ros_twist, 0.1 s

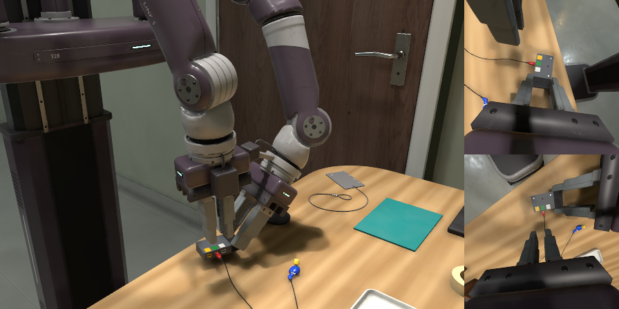R 470 -19 95, 1 7 -100, 26 96 7, 16. L 432 51 36, -17 -62 -77, -96 27 0, 35. Camera 875 -372 433, -67 64 -38, 69 73 0

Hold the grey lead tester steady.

right_twist: {linear: {x: 0.054, y: -0.065, z: 0.098}, angular: {x: 0.00, y: 0.00, z: 0.00}}
right_gripper: {position: 0.016}
left_twist: {linear: {x: -0.003, y: 0.001, z: -0.033}, angular: {x: 0.00, y: 0.00, z: 0.00}}
left_gripper: {position: 0.000}
